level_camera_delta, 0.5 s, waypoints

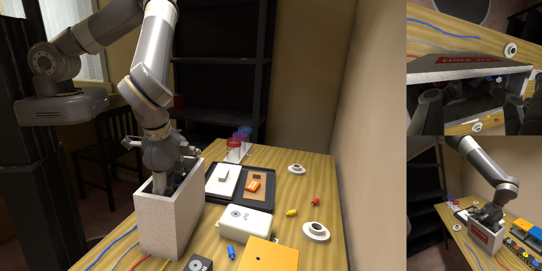R -82 336 533, 10 94 31, 29 -33 90, 26, tips 0 -26 176, 30 125 156, 0 24 178, -30 122 159. Base. Camera 478, 0 35 94, 100 1 0

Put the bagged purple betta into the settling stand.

R499502500498500500490t500505500i500499500m500495500r500502498 B500500500
